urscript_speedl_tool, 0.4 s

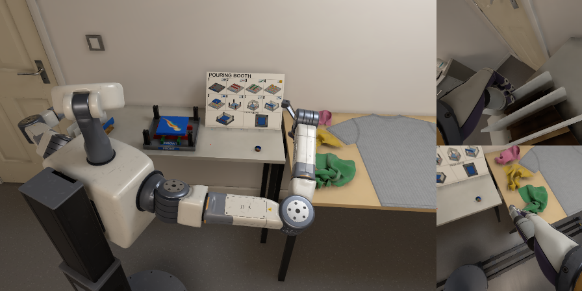R 240 792 898, -54 84 2, 68 42 60, 29, tips 55 104 74, 26 141 100, 4 153 102, -18 145 98, -40 123 85. L -752 964 1367, -9 100 3, 94 10 -32, 0, tips 15 -39 125, 25 -52 126, 5 -53 125, -10 -40 60, -21 -39 54. Base. Camera 1846, 0 65 76, 100 1 0

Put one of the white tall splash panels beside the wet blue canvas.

speedl(in_tool([0.000, 0.000, 0.000, 0.00, 0.00, 0.00]), a=5) # right
rq_move(179) # right
set_thumb([0.000, 0.000, 0.000]) # right
set_index([0.000, 0.000, 0.000]) # right
set_middle([0.000, 0.000, 0.000]) # right
set_ring([0.000, 0.000, 0.000]) # right
set_little([0.000, 0.000, 0.000]) # right
speedl(in_tool([0.001, -0.005, -0.071, -0.01, 0.01, 0.01]), a=5) # left
rq_move(255) # left
set_thumb([0.000, 0.000, 0.000]) # left
set_index([0.000, 0.000, 0.000]) # left
set_middle([0.000, 0.000, 0.000]) # left
set_ring([0.000, -0.001, -0.003]) # left
set_little([-0.001, -0.003, -0.003]) # left
set_base([0.000, 0.000, 0.000])
